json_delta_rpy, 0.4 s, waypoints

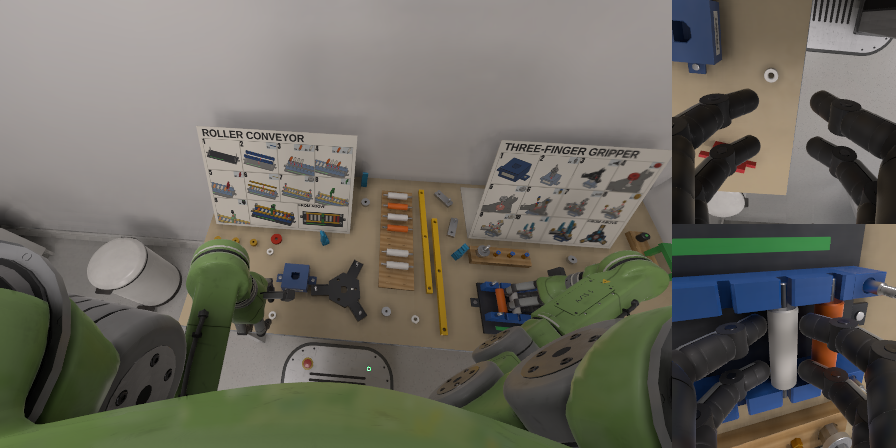R 311 -453 45, 1 33 -95, -1 95 33, 21, tips 19 -18 146, 18 18 146, -18 18 146, -18 -19 146. L 216 179 161, 0 0 -100, -100 -6 0, 33, tips 18 25 146, 18 -25 147, -18 -25 147, -18 25 147. Base. Camera 95 4 809, 47 4 -88, 8 -100 0

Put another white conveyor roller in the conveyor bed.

{"right": {"position": {"x": -0.1, "y": -1.0, "z": 6.4}, "grip": 0.20, "thumb": {"thumb_x": 0.0, "thumb_y": -2.3, "thumb_z": 0.0}, "index": {"index_x": 0.0, "index_y": 2.5, "index_z": 0.0}, "middle": {"middle_x": 0.0, "middle_y": 3.0, "middle_z": 0.0}, "ring": {"ring_x": 0.0, "ring_y": -1.5, "ring_z": 0.0}}, "left": {"position": {"x": 0.0, "y": 0.1, "z": 0.0}, "rotation": {"roll": -0.1, "pitch": 0.0, "yaw": 0.0}, "grip": 0.26, "thumb": {"thumb_x": 0.0, "thumb_y": -0.2, "thumb_z": -0.6}, "index": {"index_x": 0.0, "index_y": 0.2, "index_z": -0.5}, "middle": {"middle_x": 0.0, "middle_y": 0.2, "middle_z": -0.5}, "ring": {"ring_x": 0.0, "ring_y": -0.2, "ring_z": -0.5}}, "base": {"forward": 0.1, "left": 0.1, "turn_left": 0.0}}
